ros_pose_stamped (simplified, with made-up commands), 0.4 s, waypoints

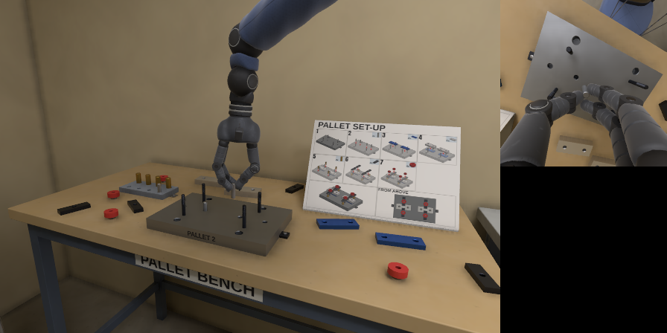R 587 -425 983, -4 7 -100, -7 99 7, 0, tips 0 -11 176, 15 14 179, -15 5 175. Base. Camera -188 -543 1239, 96 10 -26, 10 -99 1
pose: {position: {x: 0.5869, y: -0.4253, z: 0.9828}, orientation: {x: 0.037, y: -0.999, z: -0.035, w: 0.020}}
gripper: {position: 0.0000}
thumb: {thumb_x: 0.0000, thumb_y: -0.0107, thumb_z: 0.1762}
index: {index_x: 0.0152, index_y: 0.0143, index_z: 0.1788}
middle: {middle_x: -0.0152, middle_y: 0.0048, middle_z: 0.1753}
base: {forward: 0.0000, left: 0.0000, turn_left: 0.000}

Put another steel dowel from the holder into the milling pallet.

pose: {position: {x: 0.5765, y: -0.4422, z: 0.9481}, orientation: {x: 0.036, y: -0.999, z: -0.033, w: 0.021}}
thumb: {thumb_x: 0.0000, thumb_y: -0.0045, thumb_z: 0.1737}
index: {index_x: 0.0152, index_y: 0.0037, index_z: 0.1749}
middle: {middle_x: -0.0152, middle_y: 0.0049, middle_z: 0.1759}
